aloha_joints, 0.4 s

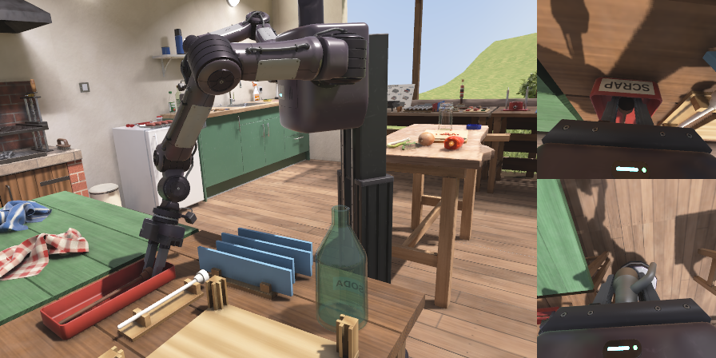R joints 6 124 -7 123 -69 28 0, 356 -409 1076, 0 1 -100, -83 -55 0, 42. L joints 93 9 -139 82 -52 -16 -158, 559 163 802, 37 28 -89, -59 81 1, 27. Torso joints 764. Base. Camera 491 1024 1239, -26 -93 -27, -96 28 -6
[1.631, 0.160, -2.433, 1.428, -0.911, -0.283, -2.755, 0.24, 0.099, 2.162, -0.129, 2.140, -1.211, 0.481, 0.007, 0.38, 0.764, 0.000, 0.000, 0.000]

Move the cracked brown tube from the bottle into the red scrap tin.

[1.630, 0.159, -2.434, 1.427, -0.910, -0.283, -2.755, 0.41, 0.100, 2.162, -0.129, 2.140, -1.211, 0.482, 0.007, 0.20, 0.764, 0.000, 0.000, 0.000]
